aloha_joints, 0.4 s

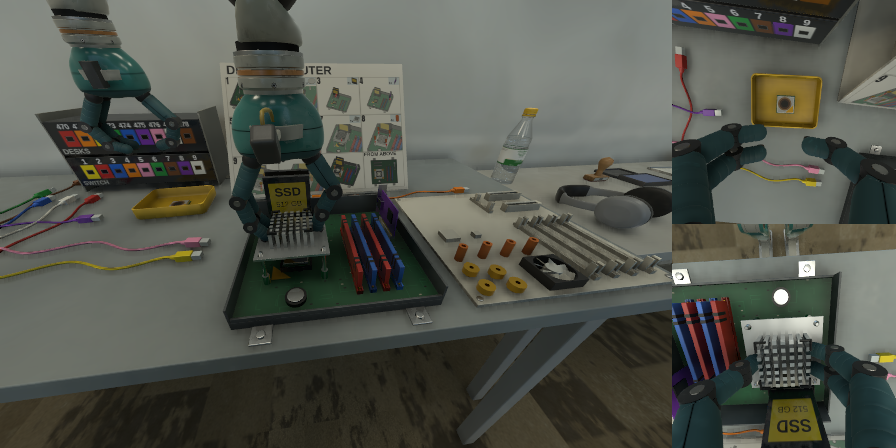R joints 100 32 -87 92 91 -77 -9, 446 10 77, 1 0 -100, 1 100 0, 48, tips 0 -33 145, 12 33 146, -12 33 146. L joints 91 46 -70 52 -94 84 -62, 647 263 126, 9 1 -100, 6 -100 -1, 33, tips 0 26 130, 12 -24 131, -12 -25 131. Torso joints 466. Base. Head -8 33. Camera 196 -13 234, 83 -12 -54, -14 -99 0
[1.594, 0.807, -1.223, 0.907, -1.641, 1.473, -1.074, 0.26, 0.000, 0.026, 0.130, 0.012, -0.024, 0.131, -0.012, -0.025, 0.131, 1.748, 0.555, -1.511, 1.598, 1.584, -1.337, -0.159, 0.38, 0.000, -0.033, 0.145, 0.012, 0.033, 0.146, -0.012, 0.033, 0.146, 0.466, 0.000, 0.000, 0.000, -0.141, 0.575]

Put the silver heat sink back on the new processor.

[1.594, 0.807, -1.223, 0.908, -1.641, 1.472, -1.074, 0.26, 0.000, 0.026, 0.130, 0.012, -0.024, 0.131, -0.012, -0.024, 0.131, 1.721, 0.541, -1.525, 1.584, 1.556, -1.317, -0.159, 0.26, 0.000, -0.011, 0.139, 0.012, 0.015, 0.143, -0.012, 0.015, 0.143, 0.466, 0.000, 0.000, 0.000, -0.141, 0.574]
